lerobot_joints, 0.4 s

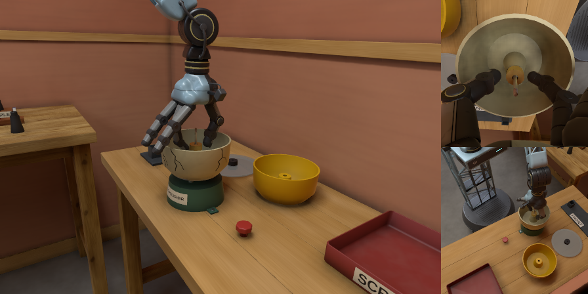R joints -27 39 -36 106 31 46 161, 701 0 162, -1 1 -100, -99 12 1, 46, tips 0 -36 176, 30 124 157, 0 34 178, -30 124 157. Torso joints 511. Camera 225 -577 420, 66 67 -34, 72 -69 3
{"j1.pos": -26.6, "j2.pos": 38.8, "j3.pos": -35.6, "j4.pos": 106.1, "j5.pos": 31.1, "j6.pos": 45.7, "j7.pos": 161.1, "grip.pos": 30, "thumb_x.pos": 0.0, "thumb_y.pos": -36.0, "thumb_z.pos": 175.7, "index_x.pos": 30.3, "index_y.pos": 124.2, "index_z.pos": 157.0, "middle_x.pos": 0.0, "middle_y.pos": 33.6, "middle_z.pos": 178.1, "ring_x.pos": -30.3, "ring_y.pos": 124.4, "ring_z.pos": 156.8, "t1.pos": 511.5}

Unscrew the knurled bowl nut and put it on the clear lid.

{"j1.pos": -26.6, "j2.pos": 38.9, "j3.pos": -35.5, "j4.pos": 106.2, "j5.pos": 31.2, "j6.pos": 45.4, "j7.pos": 160.9, "grip.pos": 17, "thumb_x.pos": 0.0, "thumb_y.pos": -25.0, "thumb_z.pos": 175.7, "index_x.pos": 30.3, "index_y.pos": 126.2, "index_z.pos": 155.0, "middle_x.pos": 0.0, "middle_y.pos": 21.6, "middle_z.pos": 178.1, "ring_x.pos": -30.3, "ring_y.pos": 126.4, "ring_z.pos": 155.8, "t1.pos": 511.5}
